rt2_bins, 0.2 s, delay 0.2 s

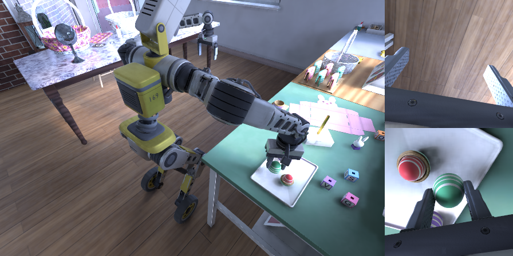R 98 -557 55, 0 0 -100, -53 85 0, 43. L 505 99 194, 0 0 -100, 0 100 0, 110. Base. Camera -409 -605 652, 53 50 -69, 66 -75 -4

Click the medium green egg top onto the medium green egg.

0 124 108 135 128 128 128 179 128 128 128 128 128 128 0 128 128 128
